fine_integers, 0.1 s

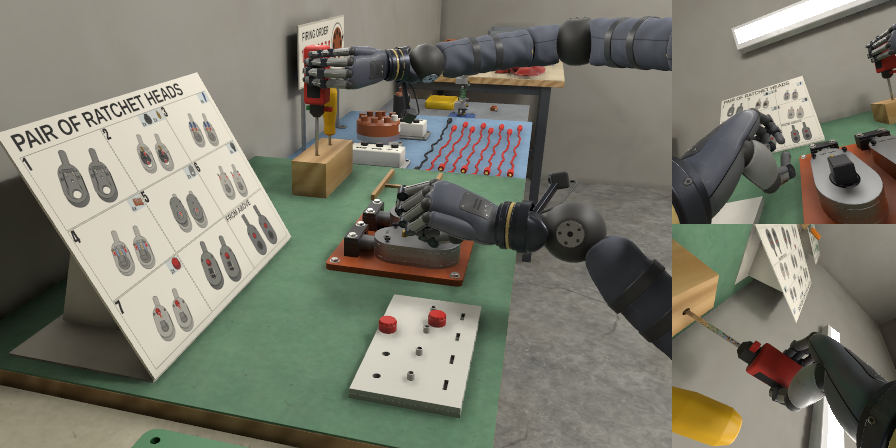R 771 -237 227, 100 -1 0, 1 100 0, 36, tips 16 20 124, 21 70 125, 4 71 125, -12 70 122, -28 87 110. L 514 128 85, 72 -33 -61, -69 -18 -71, 5, tips 18 -32 107, 18 -62 108, 7 -43 74, -10 -40 66, -21 -39 60. Base. Camera 366 967 422, 27 -89 -37, -96 -29 0
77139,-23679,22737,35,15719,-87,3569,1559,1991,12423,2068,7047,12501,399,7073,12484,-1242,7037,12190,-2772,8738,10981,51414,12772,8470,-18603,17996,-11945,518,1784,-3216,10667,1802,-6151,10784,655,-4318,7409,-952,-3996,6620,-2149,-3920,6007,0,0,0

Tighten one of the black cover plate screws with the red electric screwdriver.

76974,-23431,24818,73,15707,-39,2074,1940,6256,10736,2009,4800,11805,452,5884,12102,-1247,6292,11995,-2768,8753,11005,51383,12808,8469,-18606,17994,-11949,491,1788,-3210,10664,1798,-6140,10774,652,-4327,7427,-952,-3998,6626,-2101,-3911,5984,0,1,-2
